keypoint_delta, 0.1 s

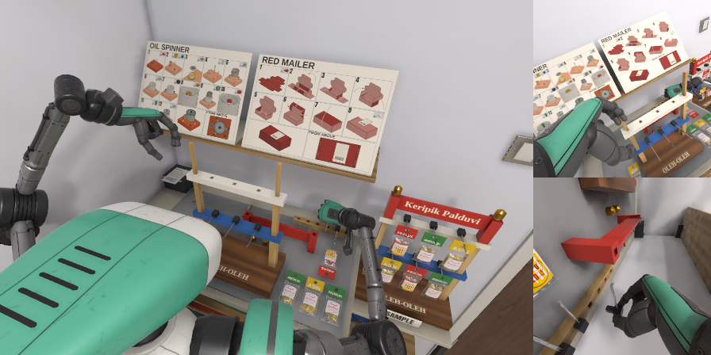R 261 736 771, 28 65 71, -93 0 36, 5, tips 15 32 124, 16 59 125, 7 45 63, -10 43 56, -22 41 51. L -241 354 601, 35 94 -1, -47 17 -86, 43, tips 15 -18 125, 24 -76 126, 7 -76 126, -10 -40 66, -21 -39 59. Base. Camera 841, 2 59 81, 100 -3 0

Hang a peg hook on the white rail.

R487453481498503499508504495t502515495i502485494m500500500r500500500l500500500 L500500500497500495501499503t500500500i500500500m500500500r500500499l500500500 B500500500
